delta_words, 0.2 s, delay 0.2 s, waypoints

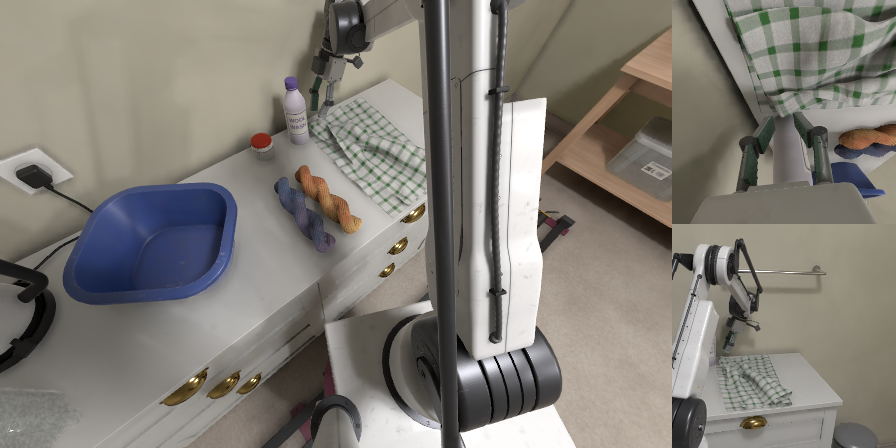R -55 496 707, -28 93 -23, 62 0 -78, 30. Camera 1386, 0 86 52, 100 0 0

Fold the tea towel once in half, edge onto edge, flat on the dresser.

R right 82 up 25 near 64 tipaway 4 tipright 6 open 3
